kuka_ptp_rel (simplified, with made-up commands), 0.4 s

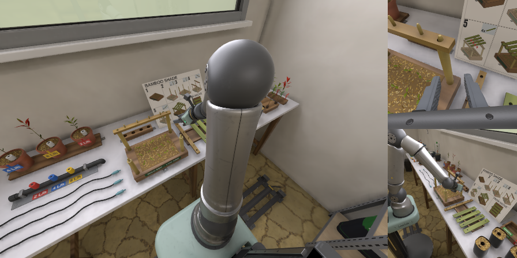R joints 28 10 -4 131 83 45 52, 500 -101 174, 69 39 -61, 49 -87 0, 36. Torso joints 470. Base. Camera 0 108 661, 58 -36 -73, -53 -85 0

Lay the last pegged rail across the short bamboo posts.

PTP_REL {A1 -2.59, A2 4.54, A3 0.41, A4 6.87, A5 32.36, A6 -8.29, A7 -20.22}
